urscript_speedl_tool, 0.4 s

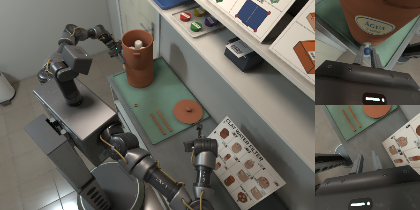R 182 1059 518, -9 87 49, 98 0 19, 26. L -241 1203 1267, 55 77 -34, -53 0 -85, 21. Base. Camera 1317, 1 81 58, 100 -1 0

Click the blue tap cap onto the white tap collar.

speedl(in_tool([0.000, 0.000, 0.000, 0.00, 0.00, 0.00]), a=5) # right
rq_move(194) # right
speedl(in_tool([-0.006, -0.001, 0.006, 0.00, 0.00, 0.00]), a=5) # left
rq_move(254) # left
set_base([0.000, 0.000, 0.000])
